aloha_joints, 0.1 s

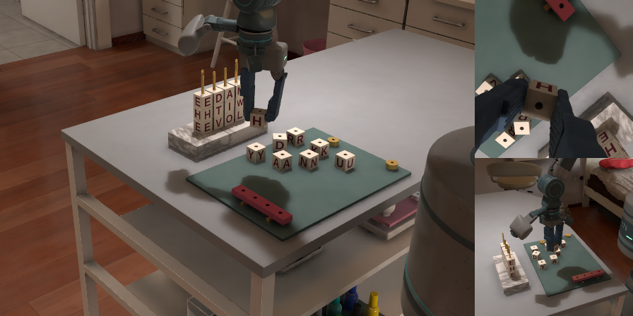R joints -10 44 104 -1 33 65, 559 79 136, 0 0 -100, 81 58 0, 29. Torso joints 220. Base. Camera -387 827 679, 70 -53 -47, -59 -81 2
[-0.167, 0.761, 1.813, -0.018, 0.571, 1.134, 0.33, 0.220, 0.000, 0.000, 0.000]

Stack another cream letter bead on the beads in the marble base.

[-0.123, 0.770, 1.672, -0.014, 0.702, 1.188, 0.28, 0.220, 0.000, 0.000, 0.000]
